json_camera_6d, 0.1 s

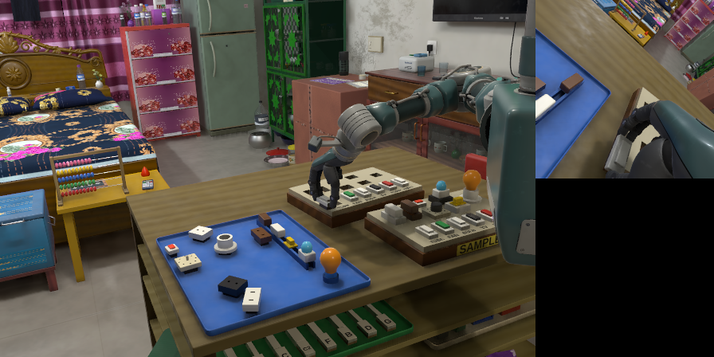R 139 48 1191, 5 94 33, -48 -27 83, 44, tips 16 17 124, 24 76 126, 7 75 126, -9 40 59, -21 39 54. Base. Camera 528, -6 -94 -33
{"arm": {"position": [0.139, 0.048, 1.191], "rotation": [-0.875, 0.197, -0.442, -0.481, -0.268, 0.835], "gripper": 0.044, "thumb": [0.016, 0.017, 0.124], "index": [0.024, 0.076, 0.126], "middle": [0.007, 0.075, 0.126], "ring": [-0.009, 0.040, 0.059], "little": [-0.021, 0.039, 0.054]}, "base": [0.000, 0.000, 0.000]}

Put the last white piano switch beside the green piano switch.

{"arm": {"position": [0.160, 0.030, 1.230], "rotation": [-0.876, 0.185, -0.446, -0.481, -0.267, 0.835], "gripper": 0.029, "thumb": [0.017, 0.034, 0.121], "index": [0.023, 0.067, 0.124], "middle": [0.006, 0.066, 0.123], "ring": [-0.009, 0.040, 0.058], "little": [-0.021, 0.040, 0.052]}, "base": [0.000, 0.000, 0.000]}
